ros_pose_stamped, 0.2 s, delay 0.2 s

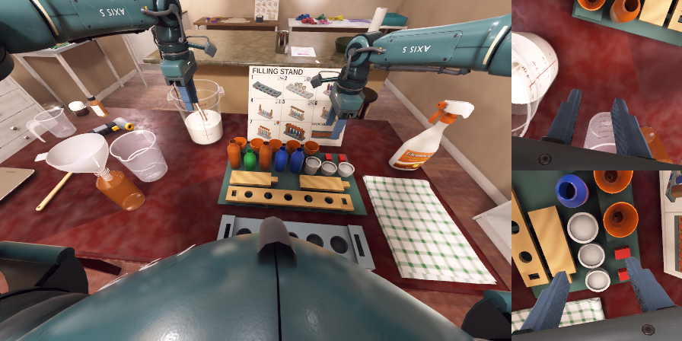R 573 -194 192, 0 0 -100, 100 1 0, 62. L 576 241 255, 1 -1 -100, -100 -2 -1, 34. Base. Head 5 50. Camera 105 7 515, 64 6 -76, 9 -100 0
right_pose: {position: {x: 0.5725, y: -0.1940, z: 0.1917}, orientation: {x: -0.703, y: -0.712, z: -0.001, w: 0.001}}
right_gripper: {position: 0.0620}
left_pose: {position: {x: 0.5762, y: 0.2410, z: 0.2552}, orientation: {x: 0.714, y: -0.700, z: 0.008, w: 0.003}}
left_gripper: {position: 0.0338}
base: {forward: 0.0000, left: 0.0000, turn_left: 0.000}
head: {pan: 0.087, tilt: 0.868}

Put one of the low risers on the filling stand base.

right_pose: {position: {x: 0.5735, y: -0.1941, z: 0.1913}, orientation: {x: -0.703, y: -0.712, z: -0.001, w: 0.001}}
left_pose: {position: {x: 0.5769, y: 0.2411, z: 0.2547}, orientation: {x: 0.714, y: -0.700, z: 0.007, w: 0.003}}
base: {forward: -0.0143, left: -0.0553, turn_left: 0.000}
